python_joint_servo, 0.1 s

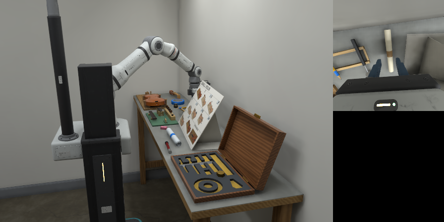R joints 61 51 74 -5 59 32, 360 -574 79, -10 2 -99, -99 0 10, 41. Torso joints 551. Base. Camera -1338 -75 582, 94 -17 -29, -18 -98 -1
arm.servo_j([1.060, 0.895, 1.284, -0.096, 1.029, 0.567])
arm.gripper.move(0.041)
torso.move(0.551)
base.move(0.000, 0.000, 0.000)

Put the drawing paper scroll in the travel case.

arm.servo_j([1.068, 0.908, 1.273, -0.096, 1.020, 0.559])
base.move(0.000, 0.000, 0.001)
